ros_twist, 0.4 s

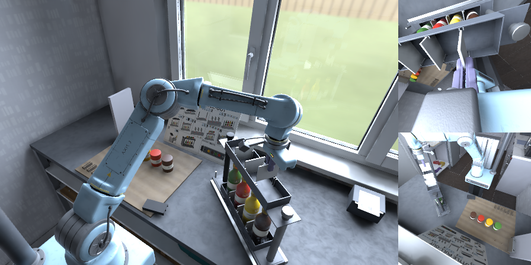R 487 -341 379, 0 0 -100, -63 -78 0, 2. Base. Camera -81 -438 886, 69 43 -58, 54 -84 1

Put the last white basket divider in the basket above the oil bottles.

twist: {linear: {x: 0.001, y: 0.000, z: -0.035}, angular: {x: 0.00, y: 0.00, z: 0.00}}
gripper: {position: 0.000}
cmd_vel: {linear: {x: 0.000, y: 0.000}, angular: {z: 0.000}}
